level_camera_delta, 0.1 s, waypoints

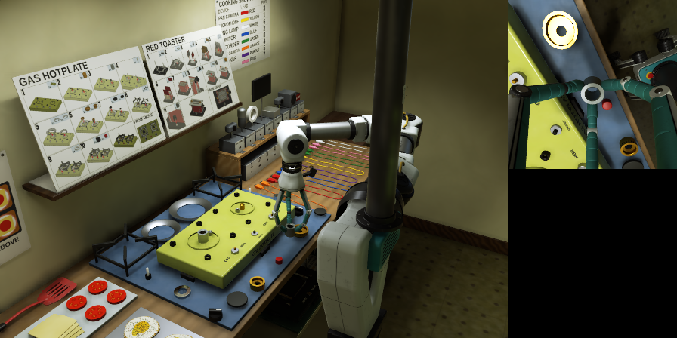R 105 812 1234, 0 100 0, 5 0 -100, 27, tips 0 -20 199, 17 11 199, -17 10 200. Base. Camera 914, 0 44 90, 100 1 0

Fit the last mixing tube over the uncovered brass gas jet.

R443469561500501500485t500508498i491494497m511493496 B500500500
